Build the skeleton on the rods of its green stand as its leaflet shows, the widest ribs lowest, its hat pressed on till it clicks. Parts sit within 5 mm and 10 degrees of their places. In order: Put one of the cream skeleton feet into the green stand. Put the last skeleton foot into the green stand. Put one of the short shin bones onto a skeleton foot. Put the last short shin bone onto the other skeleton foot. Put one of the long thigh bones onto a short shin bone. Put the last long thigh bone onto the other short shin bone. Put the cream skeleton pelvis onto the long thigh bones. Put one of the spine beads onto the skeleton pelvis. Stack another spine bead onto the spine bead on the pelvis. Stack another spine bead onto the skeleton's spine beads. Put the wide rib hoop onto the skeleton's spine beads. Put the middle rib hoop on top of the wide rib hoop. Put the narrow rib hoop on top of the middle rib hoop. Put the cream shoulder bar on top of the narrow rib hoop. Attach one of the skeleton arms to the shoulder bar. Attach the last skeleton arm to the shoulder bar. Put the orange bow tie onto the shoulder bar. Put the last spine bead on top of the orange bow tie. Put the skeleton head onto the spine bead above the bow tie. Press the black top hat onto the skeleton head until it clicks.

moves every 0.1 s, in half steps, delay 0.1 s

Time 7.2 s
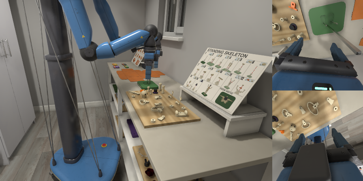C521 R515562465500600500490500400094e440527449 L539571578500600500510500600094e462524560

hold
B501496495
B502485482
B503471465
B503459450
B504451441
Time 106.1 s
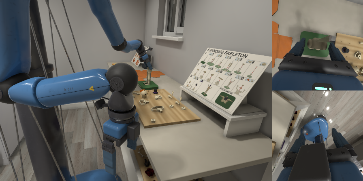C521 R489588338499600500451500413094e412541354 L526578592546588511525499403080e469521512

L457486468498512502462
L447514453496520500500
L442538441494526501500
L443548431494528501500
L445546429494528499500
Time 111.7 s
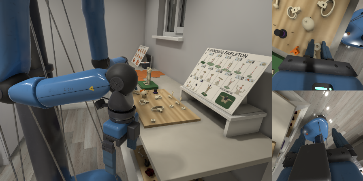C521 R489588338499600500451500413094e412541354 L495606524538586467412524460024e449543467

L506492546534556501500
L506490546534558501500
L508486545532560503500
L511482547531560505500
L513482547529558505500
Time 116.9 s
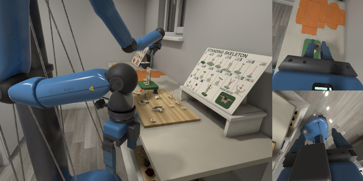C521 R489588338499600500451500413094e412541354 L529549594483574565597500526024e486523499

L498546500
L500556500
L500560500
L500560498
L500558498
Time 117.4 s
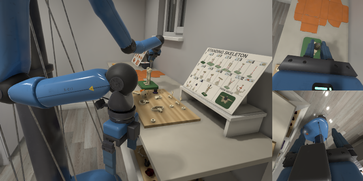C521 R489588338500600500451500413094e412541354 L529563595483574565597500526024e484524498

L500554500
L500546500
L500536500
L500528498
L500518498
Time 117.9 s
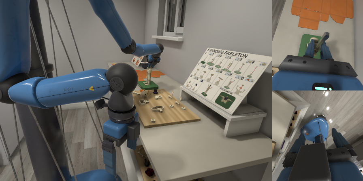C521 R489588338499600500451500413094e412541354 L529577594483574565597500526024e485524498

L500508500500500500511
L500502500
hold
L500500500
hold
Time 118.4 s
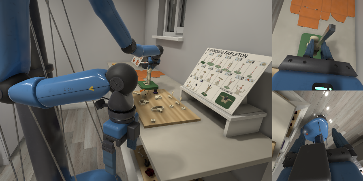C521 R489588338499600500451500413094e412541354 L529579594483574565597500526033e485523498

hold
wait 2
L500490500
L500478500
L500460500
L501450494500502500500
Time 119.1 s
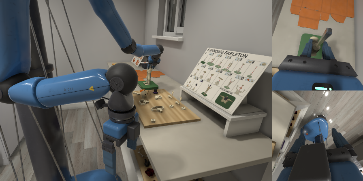C521 R489588338499600500451500413094e412541354 L529577594483574565597500526035e485524498

L511468465498508500500
L520496432496512500506
L523516409496516500500
L522526399498518500500
L520530398498520500500
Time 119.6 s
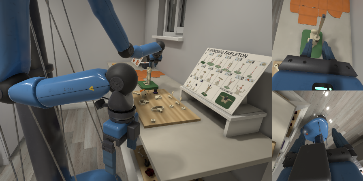C521 R489588338499600500451500413094e412541354 L532572581489575565599500517036e481530489

L520528396496520500500
L522528397494520499500
L524528397494522499500
L526528397496522500500
L528528397496520500500
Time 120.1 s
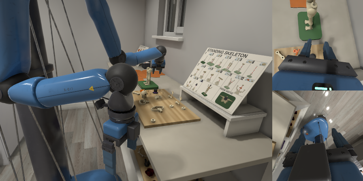C521 R489588338499600500451500413094e412541354 L538580552502578563600500497041e470539472

L530528399496520500500
L530530399494522501500
L528530397494522499500
L524530395494522501500
L522526395496522500500
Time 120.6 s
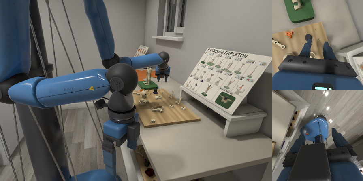C521 R489588338499600500451500413094e412541354 L546588524514580558597500477041e463542463

L518522396496522500500
L514520392494522501500
L512518392494524503500
L506516397494524503500
L505514405494520503500
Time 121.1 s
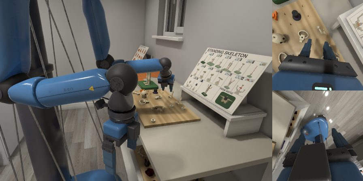C521 R489588338499600500451500413094e412541354 L550594494524582551590500457041e457543458

L502518421496518502500
L502522440496516502500
L504522461498510500500
L504520482498506500500
L504514496
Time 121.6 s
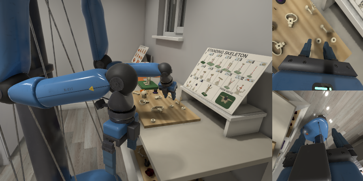C521 R489588338499600500451500413094e412541354 L551599475530584545582500443041e454543456

L504506502
L502502502
hold
hold
L500506502
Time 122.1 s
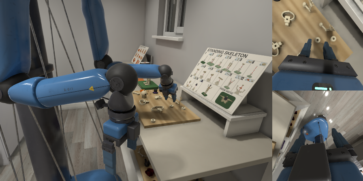C521 R489588338499600500451500413094e412541354 L552601474531585544582500442041e455543456

L505514506
L509526511
L513534515
L514538517498502500500
L514534517
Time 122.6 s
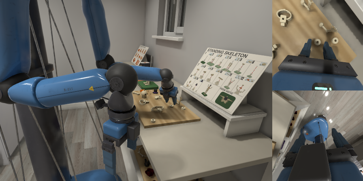C521 R489588338500600500451500413094e412541354 L554607477531585543582500442041e457543456

L509526513500500500500
L507518509
L503510506
L500506502
hold
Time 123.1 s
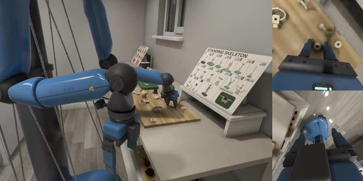C521 R489588338499600500451500413094e412541354 L556613480531585543581500442041e461542456

hold
L500498500500500500460
L500500500500500500460
L500500500500500500460
hold
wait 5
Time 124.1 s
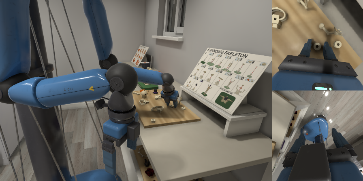C521 R489588338499600500451500413094e412541354 L556613480531585543581500442034e461542456

L500500500500500500473
hold
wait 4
L498492500
L498482502
L499466510500498500500
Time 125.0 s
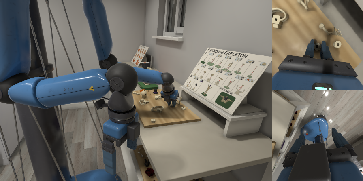C521 R489588338499600500451500413094e412541354 L556612480531585543581500442024e461542456

L498454520500496500500
L496452543502492500500
L492454565502488502500
L488454582502484502500
L482452588502482502500
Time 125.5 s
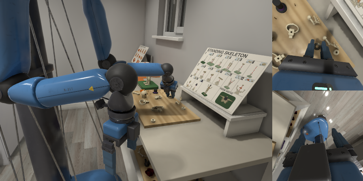C521 R489588338500600500451500413094e412541354 L555600491527585545585501448024e460542458

L479452590502480502500
L479452592502478500500
L479452592502476500500
L479454592502476500500
L481454592502476500500
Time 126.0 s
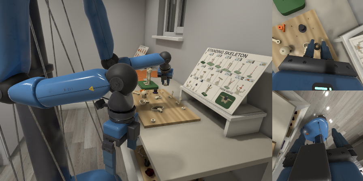C521 R489588338500600500451500413094e412541354 L549587517517584551594501466024e463542462

L481452590502474500500
L478452588502474498500
L478452588500474498500
L476450589500474498500
L476448589500474498500
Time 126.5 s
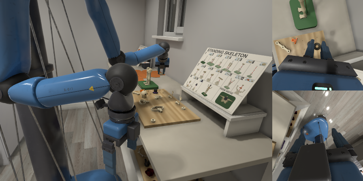C521 R489588338500600500451500413094e412541354 L544574542506584553599500490024e471539470

L476448587500476500500
L476446585500478500500
L478444583502480500500
L479442578500480500500
L481446570500482500500
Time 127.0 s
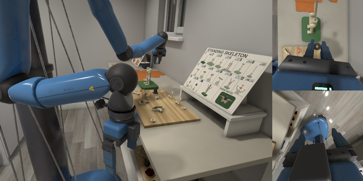C521 R489588338500600500451500413094e412541354 L537559565495584554599499511024e480532484

L482450564500486502500
L483458558500488502500
L483464554500490500500
L483474550500494500500
L484482544500496500500
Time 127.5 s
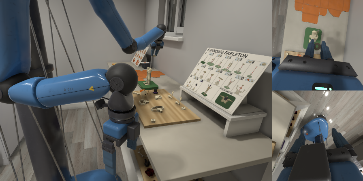C521 R489588338499600500451500413094e412541354 L533548582488585552597500524024e486524497

L487490535500496500500
L492496525
L495500515
L499500506
hold
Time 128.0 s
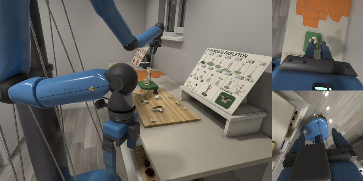C521 R489588338499600500451500413094e412541354 L530546590486585551597500526024e487520502

hold
hold
L497500508
L494500519
L494502523498500500500
L494504521
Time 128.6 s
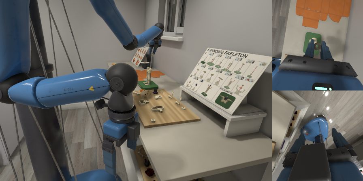C521 R489588338499600500451500413094e412541354 L530546592486585551597500526024e487519504

L495508511
L498512502
L500510500
L500506500
L500504500
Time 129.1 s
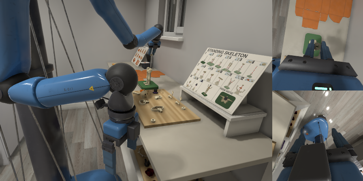C521 R489588338499600500451500413094e412541354 L529549595486585551597500526024e487518505

hold
hold
hold
L500508498
L500518498
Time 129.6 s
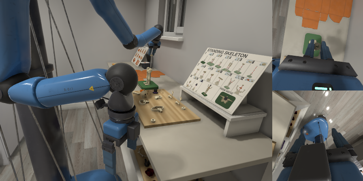C521 R489588338499600500451500413094e412541354 L529549595486585551597500526024e487518505

L500530500
L500542500
L500552500
L500556500
L500554500
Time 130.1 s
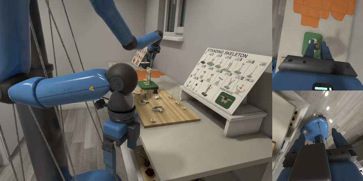C521 R489588338499600500451500413094e412541354 L529561594486585551597501526024e486519504

L500552500
L500548498
L500544498
L500534500
L500524500
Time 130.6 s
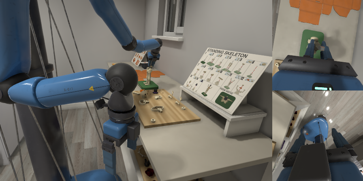C521 R489588338499600500451500413094e412541354 L529574594486585551597501526024e486520504

L500514500
L500508500500500500511
hold
hold
hold
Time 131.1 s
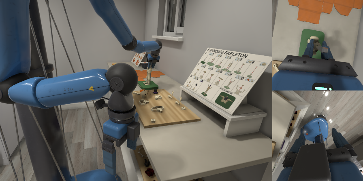C521 R489588338500600500451500413094e412541354 L529577595486585551597501526035e486519504

hold
hold
L500492496
L501484490
L504472482
L509464473
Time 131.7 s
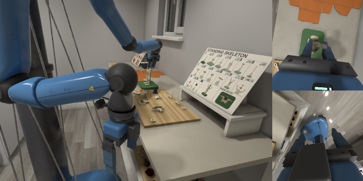C521 R489588338499600500451500413094e412541354 L529575593486585551597500526035e485520503

L520470456500504500500
L532486437500508500500
L540508420500510500500
L542520410500512500507
L539526406500512500500
